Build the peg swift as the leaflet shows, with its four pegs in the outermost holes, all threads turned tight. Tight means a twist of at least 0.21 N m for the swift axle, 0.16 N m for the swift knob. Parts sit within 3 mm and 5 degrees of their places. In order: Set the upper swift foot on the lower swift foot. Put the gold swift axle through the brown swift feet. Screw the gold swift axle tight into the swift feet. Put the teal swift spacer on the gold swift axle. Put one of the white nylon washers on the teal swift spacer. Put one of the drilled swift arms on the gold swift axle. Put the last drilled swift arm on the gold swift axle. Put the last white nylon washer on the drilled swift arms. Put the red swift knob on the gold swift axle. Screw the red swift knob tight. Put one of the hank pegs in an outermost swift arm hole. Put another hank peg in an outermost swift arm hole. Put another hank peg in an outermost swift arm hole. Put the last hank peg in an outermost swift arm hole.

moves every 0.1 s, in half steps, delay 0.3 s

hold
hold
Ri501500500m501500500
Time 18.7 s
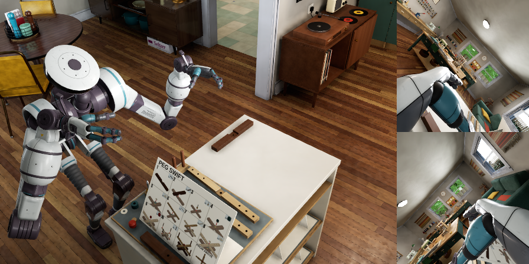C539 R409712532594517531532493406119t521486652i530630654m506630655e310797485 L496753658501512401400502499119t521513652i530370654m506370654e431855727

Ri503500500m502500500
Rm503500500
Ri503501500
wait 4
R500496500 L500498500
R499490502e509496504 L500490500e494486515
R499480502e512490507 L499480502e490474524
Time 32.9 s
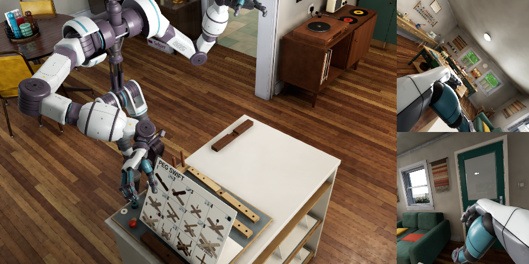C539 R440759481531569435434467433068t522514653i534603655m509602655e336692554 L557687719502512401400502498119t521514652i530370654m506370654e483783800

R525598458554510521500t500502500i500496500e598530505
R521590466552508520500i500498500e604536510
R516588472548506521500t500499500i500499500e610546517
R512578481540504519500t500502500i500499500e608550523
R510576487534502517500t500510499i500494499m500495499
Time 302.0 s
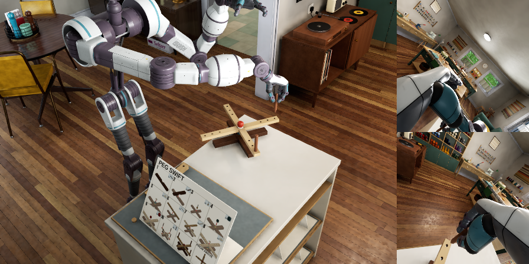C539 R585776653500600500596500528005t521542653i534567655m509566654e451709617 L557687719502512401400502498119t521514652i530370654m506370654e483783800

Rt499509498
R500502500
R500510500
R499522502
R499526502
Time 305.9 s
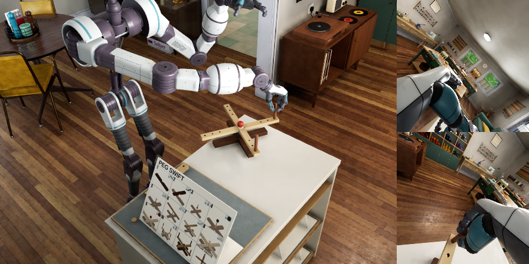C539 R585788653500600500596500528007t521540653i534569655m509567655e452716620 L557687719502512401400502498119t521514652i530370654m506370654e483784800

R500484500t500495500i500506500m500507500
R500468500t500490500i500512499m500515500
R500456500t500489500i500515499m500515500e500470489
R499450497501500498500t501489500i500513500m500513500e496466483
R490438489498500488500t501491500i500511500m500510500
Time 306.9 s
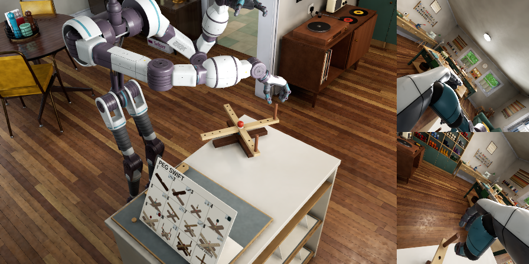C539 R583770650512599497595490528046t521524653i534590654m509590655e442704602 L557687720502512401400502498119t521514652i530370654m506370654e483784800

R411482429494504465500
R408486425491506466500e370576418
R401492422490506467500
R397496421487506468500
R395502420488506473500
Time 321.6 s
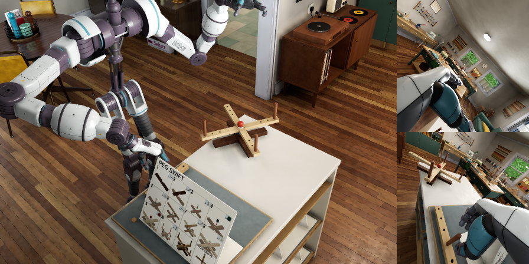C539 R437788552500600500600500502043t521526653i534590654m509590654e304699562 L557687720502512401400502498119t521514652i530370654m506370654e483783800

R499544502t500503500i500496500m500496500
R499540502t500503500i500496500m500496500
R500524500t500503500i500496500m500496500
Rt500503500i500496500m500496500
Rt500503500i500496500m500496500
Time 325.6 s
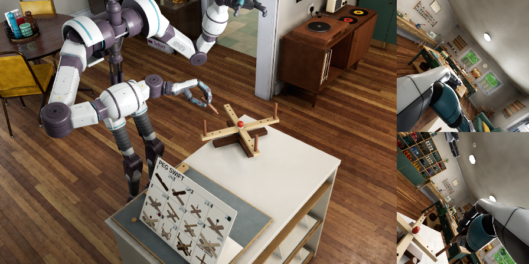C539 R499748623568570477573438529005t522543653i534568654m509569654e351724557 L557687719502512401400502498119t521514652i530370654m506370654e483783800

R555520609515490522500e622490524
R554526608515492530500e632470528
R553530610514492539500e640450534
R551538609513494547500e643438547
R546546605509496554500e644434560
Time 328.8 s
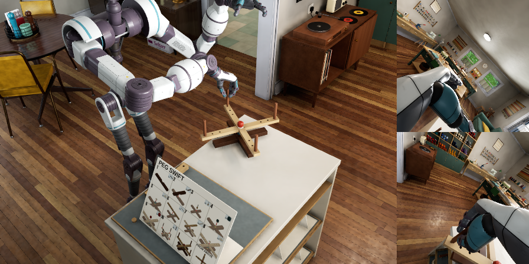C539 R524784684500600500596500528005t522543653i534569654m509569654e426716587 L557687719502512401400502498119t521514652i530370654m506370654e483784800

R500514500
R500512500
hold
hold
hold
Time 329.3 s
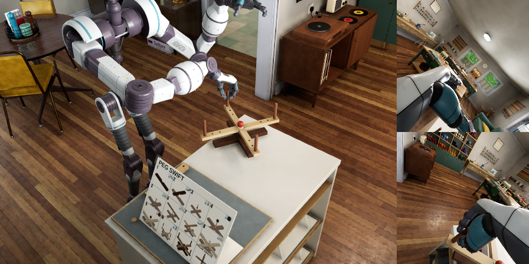C539 R524787684500600501596500528005t522543653i534569654m509569654e426718587 L557687719502512401400502498119t521514652i530370654m506370654e483784800

Rt502508498i499496499
R500500500500502500500t501503499i500498499m500498499
Rt499500500i500500499m500501500
Rt499499500i500501500
R500500500498498499500m500501500
R500496500t500499500i500501500m500501500
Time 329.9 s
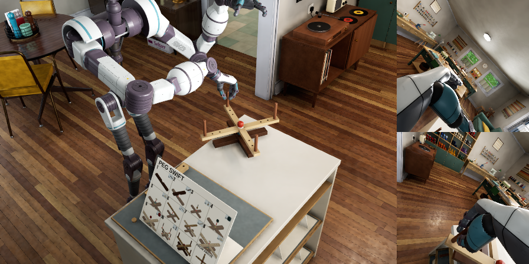C539 R524787684500600501596500527006t522542653i534569654m509570654e426718587 L557687719502512401400502498119t521514652i530370654m506370654e483784800

R500484500t500498500i500502500m500503500e501482498
R500470500t500494500i500508500m500508500e502474496
R500458500t500490500i499512500m500512500
R500456500t500489500i499513500m500512500
R508448501t500489500i499512500m500511500
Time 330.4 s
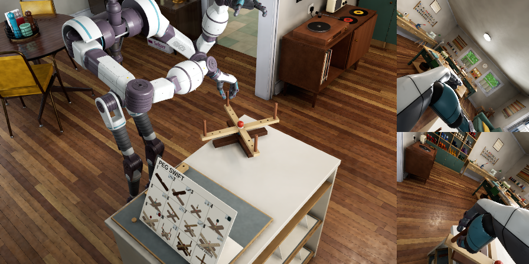C539 R524784684500600500596500528013t521540653i534573655m509574654e426715587 L557687719502512401400502498119t521514652i530370654m506370654e483783800

R518448499t500489500i500511500m500510500
R524464491t500488500i500511500m500511500
R522480479501500498500t500490500i500510500m500510500e498484495
R494484463499500482500t500494500e462498466
R459478448495500465500t500498500e423516436
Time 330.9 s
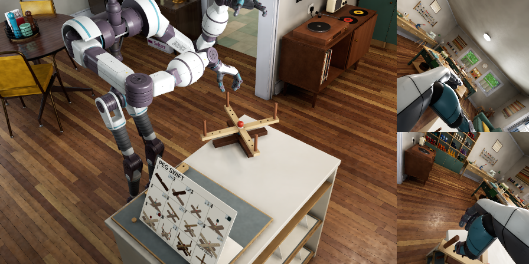C539 R527772683500600500596500528049t521523653i534592655m510592654e428709587 L557687719502512401400502498119t521514652i530370654m506370654e483783800

R425470437494500454500e386538420
R404462435494500447500e361556418
R394456437493500447500e344562426
R393462441493498451500e341568440
R405466448493498456500e349564457
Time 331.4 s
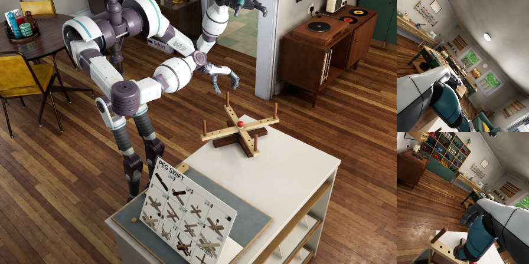C539 R519766671526596497593476528061t521517653i533598655m510598654e414711576 L557687719502512401400502498119t521514652i530370654m506370654e483784800

R419476456494500463500e363560474
R440486468496500468500e388554491
R459498480496500474500
R478506490497500486500
R493502497
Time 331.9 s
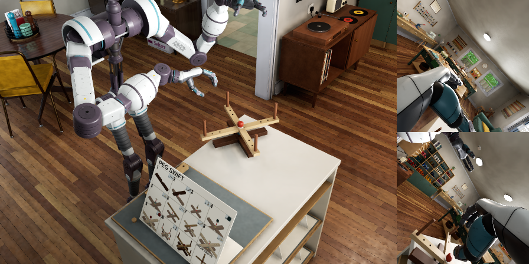C539 R495755656565576492574440531061t521517653i533598655m510598654e368730561 L557687719502512401400502498119t521514652i530370654m506370654e483783800

hold
hold
hold
hold
hold
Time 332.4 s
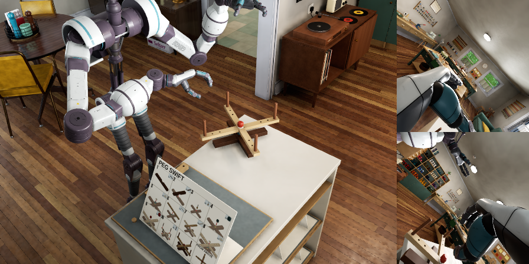C539 R493755654569571491570436531061t521517653i533598655m510598654e362734561 L557687719502512401400502498119t521514652i530370654m506370654e483784800

hold
hold
hold
hold
R500500500
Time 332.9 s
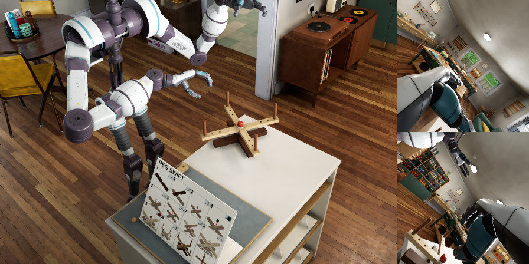C539 R493755654570571491570436531061t521517653i533598655m510598654e362734561 L557687719502512401400502498119t521514652i530370654m506370654e483784800

hold
hold
hold
hold
hold
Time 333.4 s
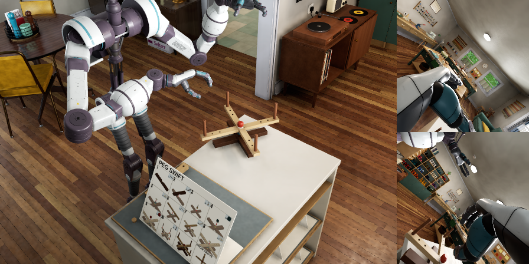C539 R493755654570571491570436531061t521517653i533598655m510598654e362734561 L557687719502512401400502498119t521514652i530370654m506370654e483784800

done
